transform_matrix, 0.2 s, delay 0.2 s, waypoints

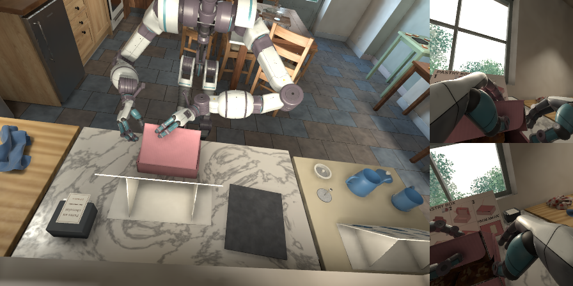R 616 -256 103, 44 60 -66, 86 -49 13, 43, tips 23 27 153, 30 90 155, 6 90 155. L 629 -154 159, 37 -74 -57, -83 2 -56, 36, tips 24 -33 152, 30 -84 153, 6 -94 153. Base. Camera 1331 -30 917, -65 13 -75, 0 99 17
right matrix: 0.248 0.862 0.442 0.616 0.629 -0.491 0.604 -0.256 0.737 0.128 -0.664 0.103; gripper: 0.043; thumb: 0.023 0.027 0.153; index: 0.030 0.090 0.155; middle: 0.006 0.090 0.155
left matrix: -0.427 -0.826 0.367 0.629 -0.676 0.023 -0.737 -0.154 0.600 -0.563 -0.568 0.159; gripper: 0.036; thumb: 0.024 -0.033 0.152; index: 0.030 -0.084 0.153; middle: 0.006 -0.094 0.153
base: 0.000 0.000 0.000

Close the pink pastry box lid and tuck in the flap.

right matrix: 0.244 0.863 0.443 0.618 0.637 -0.487 0.598 -0.256 0.731 0.136 -0.668 0.097; gripper: 0.047; thumb: 0.013 0.022 0.153; index: 0.030 0.089 0.155; middle: 0.006 0.089 0.154
left matrix: -0.457 -0.795 0.399 0.622 -0.677 0.020 -0.736 -0.154 0.577 -0.606 -0.548 0.133; gripper: 0.037; thumb: 0.024 -0.032 0.152; middle: 0.006 -0.095 0.153
base: 0.001 0.000 0.000
